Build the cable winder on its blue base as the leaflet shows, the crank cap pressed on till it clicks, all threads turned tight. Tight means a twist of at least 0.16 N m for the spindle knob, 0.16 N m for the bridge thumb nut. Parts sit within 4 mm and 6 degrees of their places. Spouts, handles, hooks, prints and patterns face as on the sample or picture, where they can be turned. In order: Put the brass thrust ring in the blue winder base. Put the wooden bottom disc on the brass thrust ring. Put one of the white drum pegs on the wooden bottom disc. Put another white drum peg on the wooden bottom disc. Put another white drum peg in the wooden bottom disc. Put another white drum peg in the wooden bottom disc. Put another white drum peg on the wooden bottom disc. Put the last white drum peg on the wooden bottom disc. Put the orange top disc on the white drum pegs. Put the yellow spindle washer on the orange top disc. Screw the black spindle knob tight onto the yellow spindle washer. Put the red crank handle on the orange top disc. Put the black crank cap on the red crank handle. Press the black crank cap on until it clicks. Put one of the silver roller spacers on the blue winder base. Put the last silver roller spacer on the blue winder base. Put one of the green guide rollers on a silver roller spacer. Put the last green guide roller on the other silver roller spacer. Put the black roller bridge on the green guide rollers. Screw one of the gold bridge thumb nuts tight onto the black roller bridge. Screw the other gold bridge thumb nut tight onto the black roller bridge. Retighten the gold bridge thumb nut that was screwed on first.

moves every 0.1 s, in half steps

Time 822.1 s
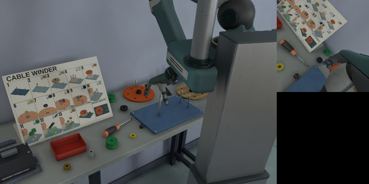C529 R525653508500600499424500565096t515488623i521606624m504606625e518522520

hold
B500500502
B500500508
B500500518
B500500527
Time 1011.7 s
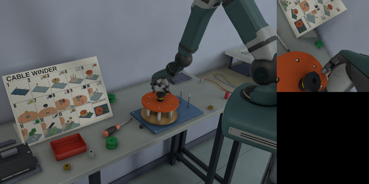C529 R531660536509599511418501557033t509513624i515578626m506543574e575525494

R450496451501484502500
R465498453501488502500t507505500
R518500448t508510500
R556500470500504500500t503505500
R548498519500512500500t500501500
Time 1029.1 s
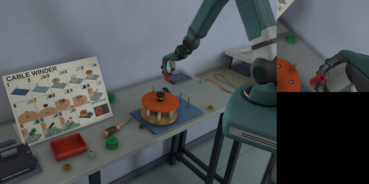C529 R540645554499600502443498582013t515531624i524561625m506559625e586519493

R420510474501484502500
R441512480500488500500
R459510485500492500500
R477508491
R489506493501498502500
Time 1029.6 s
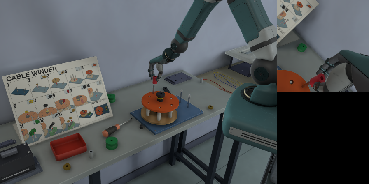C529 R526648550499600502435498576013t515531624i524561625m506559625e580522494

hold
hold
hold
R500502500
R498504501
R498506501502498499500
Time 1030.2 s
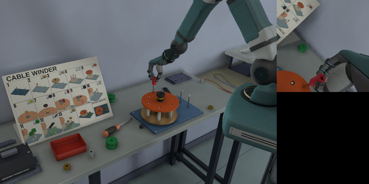C529 R525649550498600502434497575013t515531624i524561625m506559625e579522494

R499508498
R499508498502498499500
R500508500502498499500
R500508500502498499500
R500510500502498499500
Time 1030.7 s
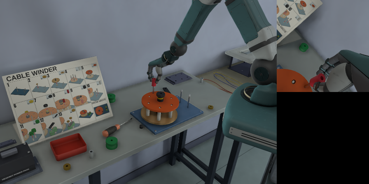C529 R525651550499600503432497574013t515531624i524561625m506559625e578524495

R499510498502496499500
R499508498
R500506500
R500504500
hold
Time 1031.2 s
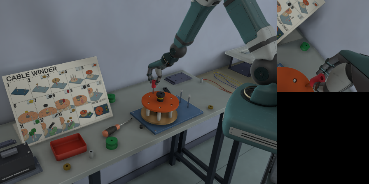C529 R525653549500600504431497573013t515531624i524561625m506559625e577525496

hold
R500510500
R500522500
R500526500
R500524500
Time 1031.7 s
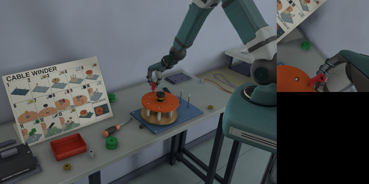C529 R525657549500600504431497573013t515531624i524561625m506559625e575527498

R500522500
R500522500
R500518500t501517495m500490495
R500512500
R500506500
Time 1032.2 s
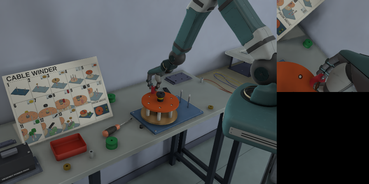C529 R525662550500600504431497573014t515531624i524560625m507559625e573530500

hold
hold
hold
R511498504500502500500
R524498506500504500500
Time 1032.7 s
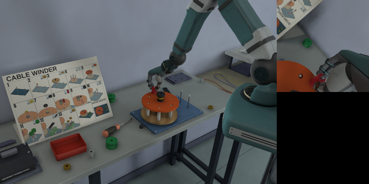C529 R526662550500600504432497573014t515531624i524560625m507559625e573530501

R533500508500506500500
R539500506500508500500
R544500502500508500500
R549500495500508500500
R551500488500506500500
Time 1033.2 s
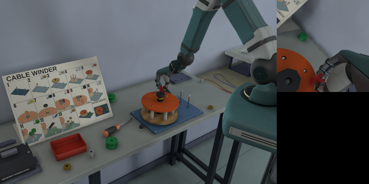C529 R537662551500600505437496578014t515531624i524561625m507559625e577529502

R550500481499506498500
R546500474499506498500
R542500469
R537500463500502500500
R530500461
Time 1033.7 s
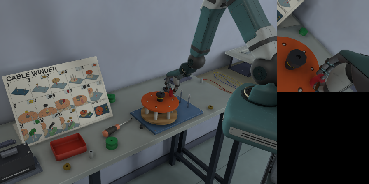C529 R548662544501600504440497580014t515531624i524560625m507559625e582525501

R522500461t503518494
R516500463500498500500
R510500465500496500500
R507500471
R503500482
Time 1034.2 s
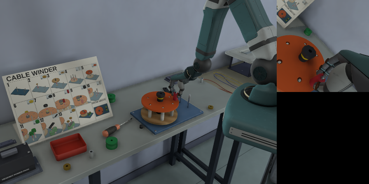C529 R552662534500600505439497579014t515531624i524561625m507559625e582524498

hold
hold
hold
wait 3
R499500498
hold
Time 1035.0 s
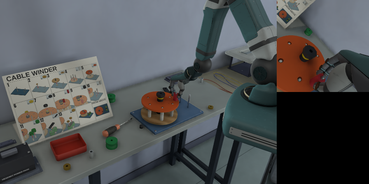C529 R552662534500600504439497579014t515531624i524561625m507559625e582523498

hold
Rt502513496i498493498m499492496
Rt501505499i499498499m500497499
Rt500499500i500501500m500501500
Rt500497500i500503500m500503500
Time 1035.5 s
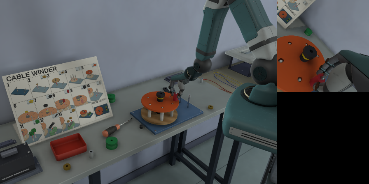C529 R552662534500600504439497579016t516530624i524562625m507560625e582523498

Rt500495500i500505500m500505500
Rt500491500i500510500m500512500
Rt500494500i500508500
Ri500504500m500506500
hold
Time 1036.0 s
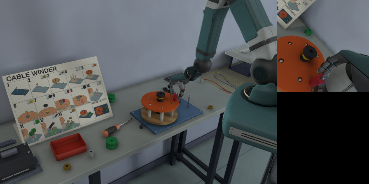C529 R552662534500600504439497579035t515522624i524571625m507572625e582523498

hold
hold
Rt500501500
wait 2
R496482498499498498500t500504499i500499500m499498499
R489464493499496498500t501516497i499493499m499492498
R472452482499492498500t500505499i500498500m500497499
R453454469497486500500t501516496i499492498m500492498
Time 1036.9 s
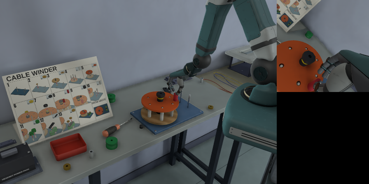C529 R549656532501600504436498577019t516532623i523567625m506567624e584519492

R430468458496480498500t499493502i500501501m500502502
R412486446496474498500m500502502
R403502441495474497500
R404514440493476498500m500501500
R409536443496478498500
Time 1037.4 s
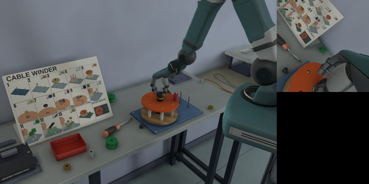C529 R528652519503600500421502561027t515526625i523568626m506568626e578518483

R419558448496480498500
R434580456496484498500
R447592466497488500500
R465590475
R479580484498496501500
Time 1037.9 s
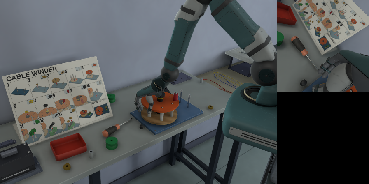C529 R512672509505600497414505550027t515525625i523568626m506568625e558534487

R489562491
R496544495
R499524498
R500512500
hold
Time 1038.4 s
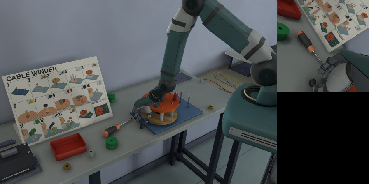C529 R510683508504600497413505550027t515525625i523568626m506568625e551543490

hold
hold
hold
R498512501
R495526504
R497534503
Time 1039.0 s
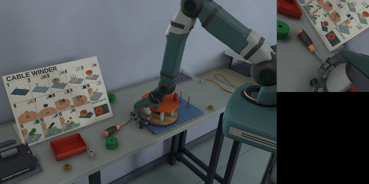C529 R510686508504600497413505550027t515525625i523568626m506568625e550545490

R500534503
R501526502
R502516499
R500506500
R500502500
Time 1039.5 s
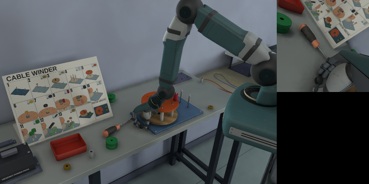C529 R510692509504600497413505550027t515525625i523568626m506568625e547551492

hold
R500500500
Rt500507500i500494500m500495500
hold
Ri500494500m500495500
Rt500505500i500494500m500495500
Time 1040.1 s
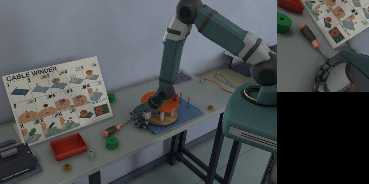C529 R510692509504600497413505550015t515532625i523562626m506563625e547551492

Rt500505500i500494500m500495500
Rt500500499i500498500m500495500
Rt501507497i500496498m500498498
Rt502515495i499494497m500495497
Rt502521493i498491497m500493496
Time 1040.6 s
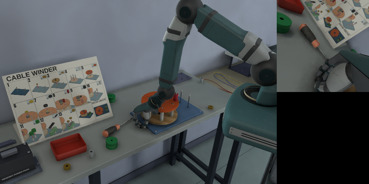C529 R510692509504600497413505550011t515534624i524559625m506560625e547551492

Rt502519494
Ri498491497
hold
hold
R500482500
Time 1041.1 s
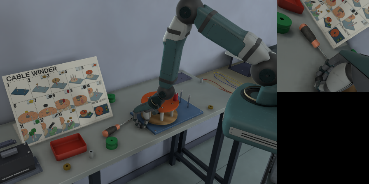C529 R510691509504600497413505550010t515534624i524558626m507560625e547551492

R500462500
R500442500
R503428500
R505414503
R511404507500502500500
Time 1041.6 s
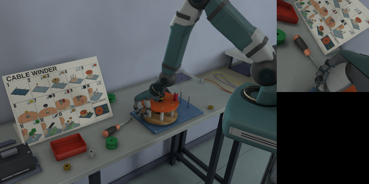C529 R511673509504600498413505550010t515534624i524558626m507560625e555537488

R523402515499506498500
R537408521499510498500
R550418531500512500500
R564432538500516500500
R576454546499520498500
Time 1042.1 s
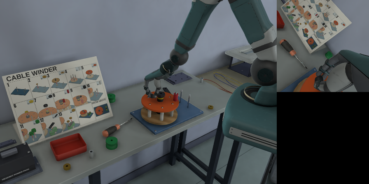C529 R523651516504600497420505560010t515534624i524558626m507560625e575518482

R584472552499524498500
R589490555500526500500
R591502557500526500500
R581508552502524499500
R569510544502522499500
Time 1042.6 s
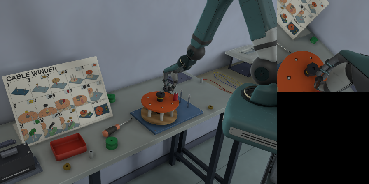C529 R544650529503600496435505576010t515534624i524558626m507560625e586515485

R554512533499516498500
R536512524499510498500
R521510516502506499500
R512508508
hold
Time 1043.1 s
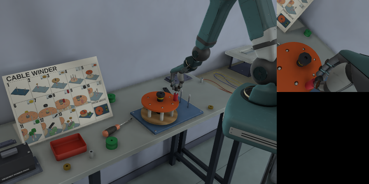C529 R551652533503600496441505581010t515534624i524558626m507560625e588516489

hold
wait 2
R501502502
R501506502
R501508502500502500500
R501508502
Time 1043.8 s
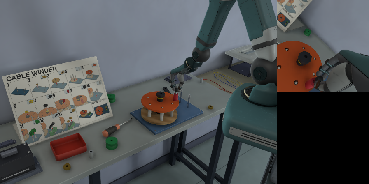C529 R552653533503600496442505581010t515534624i524558626m507560625e588516490

R500508500
R500508500
R500508500
R500508500
R500508500
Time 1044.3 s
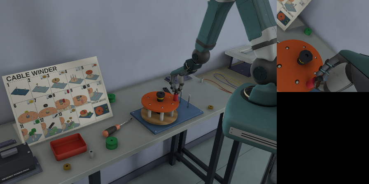C529 R552656533503600496442505581010t515534624i524558626m507560625e587518492

R500508500
R500506500
hold
hold
Rt501513496i499493498m499494498
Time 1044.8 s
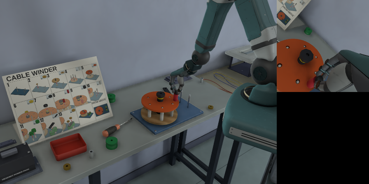C529 R552657533503600496442505581010t515534624i524558626m507560625e586519493

Rt500504499i500498499m500498499
Rt500499500i500501500m500501500
Rt500497500i499503500m500503500
Rt500495500i500505500m500505500
Rt500493500i500509500m500508500
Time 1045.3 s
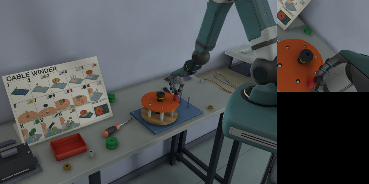C529 R552657533503600496442505581019t515530624i524563626m507565625e586519493

Ri500507500m500505500
Rt500497500i500504500m500502500
hold
Ri500499500
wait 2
R500490500
R500480500
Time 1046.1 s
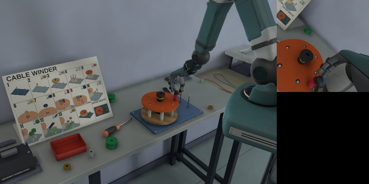C529 R552656534503600496442505581027t515525624i524567626m507568625e586518492

R500476500
R500478500
R500486500
hold
hold
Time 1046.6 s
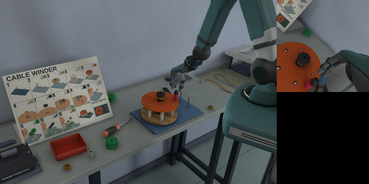C529 R552651533503600496442505581027t515525624i524567626m507568625e589515488

hold
R495498507t500505500i500494500m500495500
R492496512499500498500
R493496511t500505500i500494500m500495500
R498498504499500498500t500504500i500494500m500495500
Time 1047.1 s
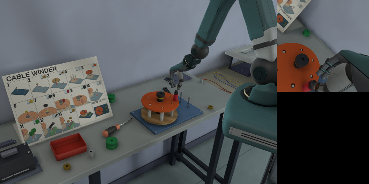C529 R551651535504600495442506581016t515531624i524561626m507563625e589516489

R500500500499500498500t500504500i500494500m500495500
R500500500499500498500t500504500i500493500m500495500
R498500501497500500500t500504500i500493499m500495500
Rt500505500i500494499m500495500
R500500500499500498500t500505500m500495500
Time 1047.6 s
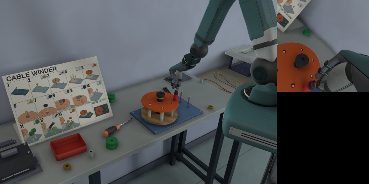C529 R550651535505600493442508581001t515537624i524551625m507555625e589516489

Rt500505500m500495500
Rt500505500
Rt500502499m500499499
Rt501507498i499497499m499497498
R502506499t501511496i498495498m499494497
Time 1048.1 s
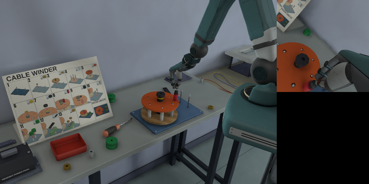C529 R551651535505600493442509581000t515542624i524550625m506551625e589516489

R500514497t501510496m499495498
R500516500t500502499i499498500m500499500
R500514500
R500514500
R500516500t501507498i499496498m500497499
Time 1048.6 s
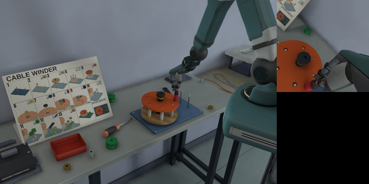C529 R551654535505600493442509581000t515541624i523550626m506550625e587517491

R500518500t502512496i498494497m500495497
R500522500
R500526500t502512496i499495498
R500530500
R500532500m499496498
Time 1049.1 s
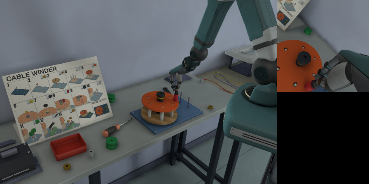C529 R551654535505600493442508581000t514543623i524548625m506550624e586518492

R500536500t503510496i499496498
hold
Rt503511496
Rm500495498
hold
R500532500i498496499
R500516500t502504498i499502500m500501499
R501500504500502500500t501491501i501512501m500512501
R516486528501510502500t501482502i501519501m501518501
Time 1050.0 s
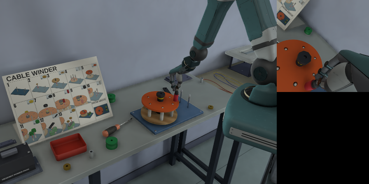C529 R551654535505600492442509581000t515541623i523552625m506553624e587518491

R534478555501520504500t501481502i500516501m500517502
R549480576501528504500i500511500m500510501
R558490590501530504500t500495500
R561498596501530504500
R562500597501530504500
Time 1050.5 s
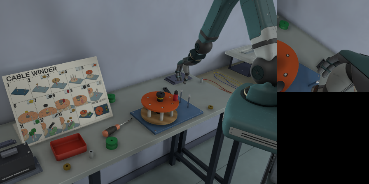C529 R561651552500600492460507591031t515523625i524569625m507570626e594518496

R563500596501528504500
R563500596503526503500
R563500596503524503500
R563500596503524503500
R563502596504524505500
